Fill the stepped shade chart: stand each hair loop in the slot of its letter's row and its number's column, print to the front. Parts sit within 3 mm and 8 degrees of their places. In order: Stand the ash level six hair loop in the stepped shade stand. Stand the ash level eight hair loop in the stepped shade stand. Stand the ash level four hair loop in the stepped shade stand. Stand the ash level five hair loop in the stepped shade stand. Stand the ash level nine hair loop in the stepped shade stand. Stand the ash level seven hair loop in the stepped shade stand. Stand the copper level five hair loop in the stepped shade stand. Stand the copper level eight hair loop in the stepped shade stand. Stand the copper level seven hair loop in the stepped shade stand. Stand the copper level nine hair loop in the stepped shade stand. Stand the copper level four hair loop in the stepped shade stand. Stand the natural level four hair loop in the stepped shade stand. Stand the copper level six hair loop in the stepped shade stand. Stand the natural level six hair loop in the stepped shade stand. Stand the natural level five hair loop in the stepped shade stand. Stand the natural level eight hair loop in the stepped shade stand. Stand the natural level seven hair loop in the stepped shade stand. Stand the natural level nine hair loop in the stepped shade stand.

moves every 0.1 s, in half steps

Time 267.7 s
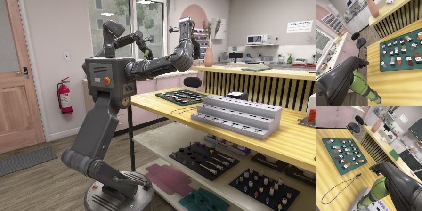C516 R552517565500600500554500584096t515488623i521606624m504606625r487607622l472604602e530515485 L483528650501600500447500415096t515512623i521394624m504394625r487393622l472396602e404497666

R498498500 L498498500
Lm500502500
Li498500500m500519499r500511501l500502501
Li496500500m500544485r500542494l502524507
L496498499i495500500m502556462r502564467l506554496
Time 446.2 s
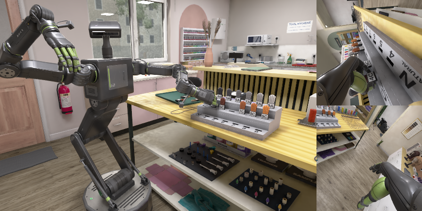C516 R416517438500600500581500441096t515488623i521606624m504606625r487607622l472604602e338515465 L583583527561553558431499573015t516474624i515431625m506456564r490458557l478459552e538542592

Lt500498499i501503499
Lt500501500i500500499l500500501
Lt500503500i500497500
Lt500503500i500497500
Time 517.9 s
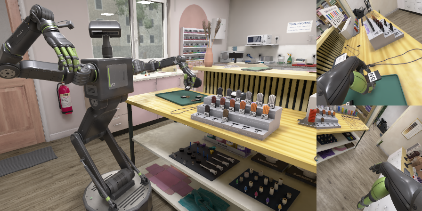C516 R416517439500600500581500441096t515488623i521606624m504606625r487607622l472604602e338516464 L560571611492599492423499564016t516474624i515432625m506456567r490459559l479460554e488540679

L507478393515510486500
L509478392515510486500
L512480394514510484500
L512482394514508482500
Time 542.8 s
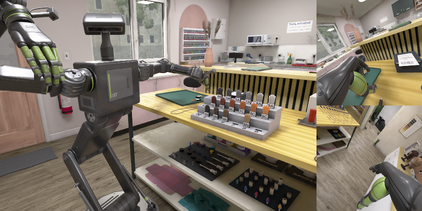C516 R432517372500600500580500441096t515488623i521606624m504606625r487607622l472604602e355517397 L593570600542585533479544413028t515483624i515424625m507457574r490460566l478461559e508533611

L474534560476472488500e465504515
L476532558476472488500e464508511
L478532557479472489500
L477532555479472489500
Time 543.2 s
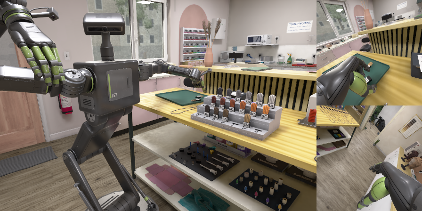C516 R432517372500600500581500441096t515488623i521606624m504606625r487607622l472604602e355517397 L587578615544586527505527404028t515483624i515424625m507457574r490460566l478461559e501535613

L478532551480472487500
L478532549480472487500
L478536543478474487500
L480540536480474487500
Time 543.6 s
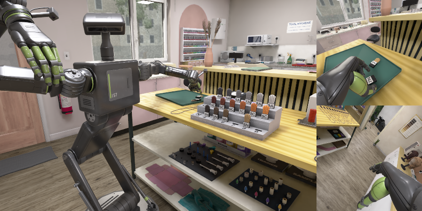C516 R432517372500600500581500441096t515488623i521606624m504606625r487607622l472604602e355517397 L581586626548585522527510404028t515483624i515424625m507457574r490460566l478461559e495536615

L484542527485478489500
L489540513490486494500
L495526505
hold
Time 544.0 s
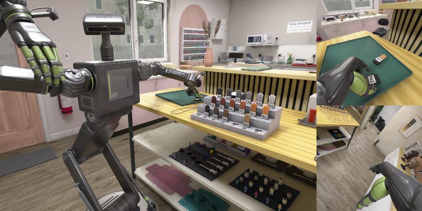C516 R432517372500600500580500441096t515488623i521606624m504606625r487607622l472604602e355517397 L579595630550584521538500408028t515483624i515424625m507457574r490460566l478461559e494538615

L501498498500500500500
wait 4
L501498498
hold
hold
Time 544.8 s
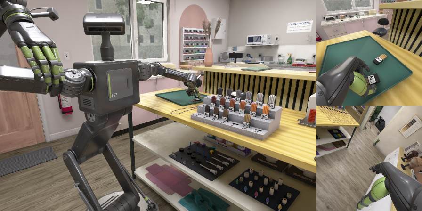C516 R432517372500600500580500441096t515488623i521606624m504606625r487607622l472604602e355517397 L579594630550584521538500408028t515483624i515424625m507457574r490460566l478461559e494538615

L500506498e498508500
L498512499
L498518499
L500520498
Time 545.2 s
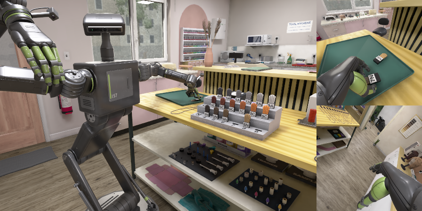C516 R432517372500600500581500441096t515488623i521606624m504606625r487607622l472604602e355517397 L578596630550584521538500408028t515483624i515424625m507457574r490460566l478461559e493539615

L502518500
L502510500t500494500i500505500
L501506498498500500500t500488500i500511500
Lt500492500i500508500
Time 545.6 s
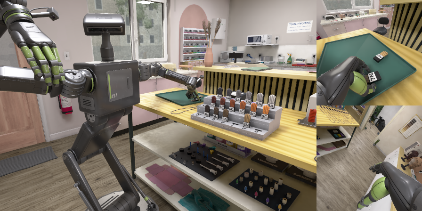C516 R432517372500600500581500441096t515488623i521606624m504606625r487607622l472604602e355517397 L578600630550584521538500408021t515478624i515428625m507457574r490460566l478461559e494539615

Li501503500r500500499
Lt501493498i501506498m500500497r500500497l501499498
L501500498t501490498i501509498
Li501509498m500500497r500500497l501499497
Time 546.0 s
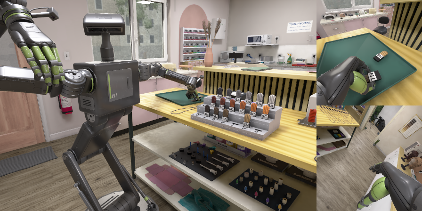C516 R432517372500600500581500441096t515488623i521606624m504606625r487607622l472604602e355517397 L578600630550584520538499408015t515473624i515432625m507457572r490460564l479460558e494539615

Lt501491498i501510498m500500497r500500497
Lt501490498m500500497l500500498
L501496498i501510498m500500497r500500497l500500498
L503480495502504501500m500500497l500500498
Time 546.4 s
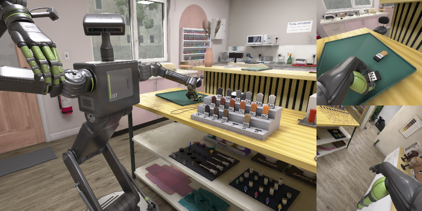C516 R432517372500600500581500441096t515488623i521606624m504606625r487607622l472604602e355517397 L578600630550584520538499408014t515473624i515432625m507457568r490460561l479460555e494539615

L504464493507508504500m500500497r500499497l500499498
L506456484513516509500
L512454476518524512500m500500497r500499497l500499498
L516456467521528511500
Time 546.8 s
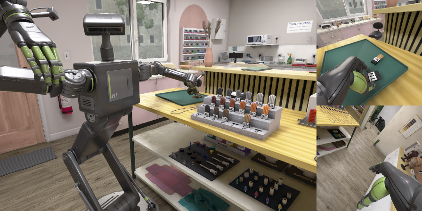C516 R432517372500600500581500441096t515488623i521606624m504606625r487607622l472604602e355517397 L579593627548585521529507405014t515473624i515432625m507456565r490459558l478459553e494537615

L519460460521528511500
L518464456522528513500m500499499r500499499l500499499
L517466454522528513500
L516468450521528511500
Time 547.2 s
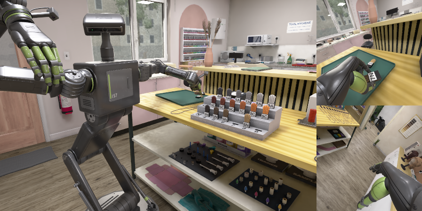C516 R432517372500600500581500441096t515488623i521606624m504606625r487607622l472604602e355517397 L583584618544586526504527404015t515473624i515432625m507456563r490458556l478458551e497534615

L518466448519528511500
L517466446522526513500
L517466444522526513500
L518466442521528511500
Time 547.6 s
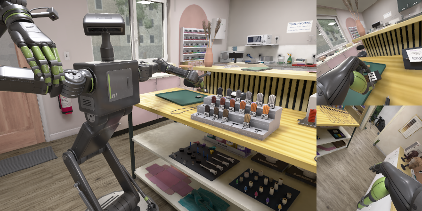C516 R432517372500600500581500441096t515488623i521606624m504606625r487607622l472604602e355517397 L587576606542585531482541411015t515473624i515432625m507456563r490458556l478458551e502532613

L520464441521528511500
L520464441521528511500
L519464437521528511500
L518462435521526511500
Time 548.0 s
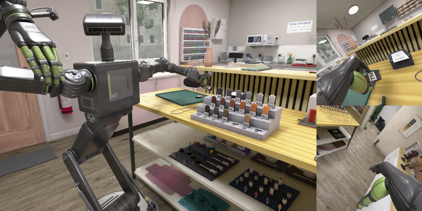C516 R432517372500600500581500441096t515488623i521606624m504606625r487607622l472604602e355517397 L591569593542584536460552425015t515473624i515432625m507456563r490458556l478458551e507531611

L518460433523526510500
L520460433523528510500
L519460431523528510500
L518460427523526510500
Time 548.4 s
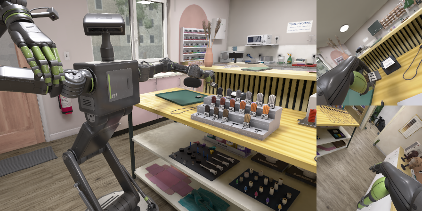C516 R432517372500600500581500441096t515488623i521606624m504606625r487607622l472604602e355517397 L595560579543580542441560445015t515473624i515432625m507456563r490458556l478458551e515532607

L520462425521526511500
L521462422522528513500
L518462419524526512500
L517466415523526510500e553502457
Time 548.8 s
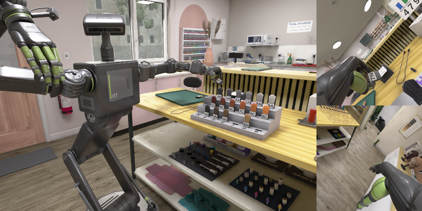C516 R432517372500600500581500441096t515488623i521606624m504606625r487607622l472604602e355517397 L599551562544577547427561469015t515473624i515432625m507456563r490458556l478458551e526534600

L516470411523526510500e552500454
Re500498500 L513474408523526510500e553498449
L513480406523526510500e551500443
L510484402523526510500e550500439
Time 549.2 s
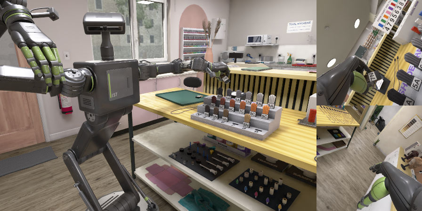C516 R432517371500600500581500441096t515488623i521606624m504606625r487607622l472604602e355517397 L603545542547572551418557495015t515473624i515432625m507456563r490458556l478458551e538533589

L507494401523526510500e549498436
L503504400523526510500e545498433
L497514402526526512500e540500432
L493526403524526512500e534504433
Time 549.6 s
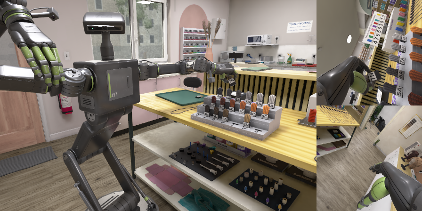C516 R432517371500600500580500441096t515488623i521606624m504606625r487607622l472604602e355516397 L604546522550567554415549518015t515473624i515432625m507456563r490458556l478458551e548533574

L490534405524526512500e531504434
L489542410524524512500e525504436
L488546414524524512500
L487552419524524512500
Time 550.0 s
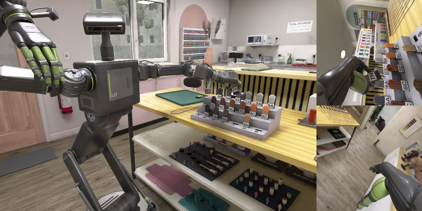C516 R432517371500600500580500441096t515488623i521606624m504606625r487607622l472604602e355517397 L602555499555561557417533545015t515473624i515432625m507456563r490458556l478458551e554534559

L487560425524524512500
L488570439524524512500
L489578457522524513500
L492582477522524513500e500520492
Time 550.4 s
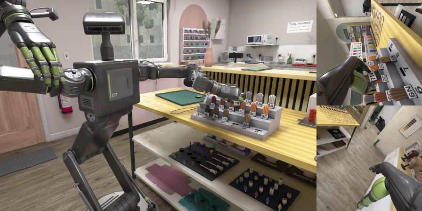C516 R432518371500600500580500441096t515488623i521606624m504606625r487607622l472604602e355517397 L600570485560556558424515564015t515473624i515432625m507456563r490458556l478458551e555539549

L496582493522522513500e499514496
L501568504515514511500
L504548507507508504500
L503524505502504501500
